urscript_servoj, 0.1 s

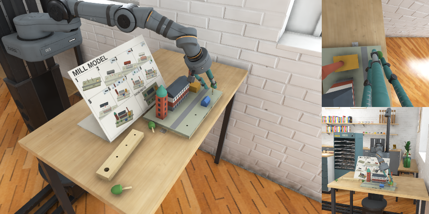R joints -30 17 84 27 -133 -59 61, 770 344 76, 24 47 -85, 67 55 50, 33. Torso joints 827. Base. Camera 1066 -548 650, -43 67 -61, 84 54 0
servoj([-0.5321, 0.2891, 1.4699, 0.4738, -2.3222, -1.0349, 1.0682])
rq_move(189)
set_torso([0.827])
set_base([0.000, 0.000, 0.0000])

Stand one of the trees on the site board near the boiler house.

servoj([-0.5168, 0.2749, 1.4810, 0.4621, -2.3204, -1.0352, 1.0662])
rq_move(208)
set_base([0.000, 0.000, -0.0001])
